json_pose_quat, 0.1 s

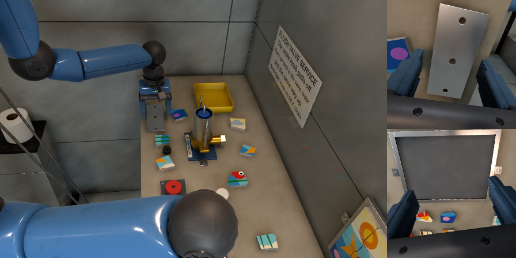R 328 -324 198, 0 0 -100, 0 100 0, 94. L 398 311 34, 1 -1 -100, -99 13 -1, 73. Base. Camera 253 -473 722, 25 68 -69, 96 -29 6
{"right": {"position": [0.328, -0.324, 0.198], "rotation": [0.000, 0.000, 1.000, 0.000], "gripper": 0.094}, "left": {"position": [0.398, 0.311, 0.034], "rotation": [0.001, 0.658, -0.753, 0.008], "gripper": 0.073}, "base": [0.000, 0.000, 0.000]}

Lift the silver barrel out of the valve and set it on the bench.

{"right": {"position": [0.327, -0.324, 0.198]}, "left": {"position": [0.410, 0.294, 0.075], "rotation": [0.006, 0.695, -0.718, 0.043], "gripper": 0.068}}
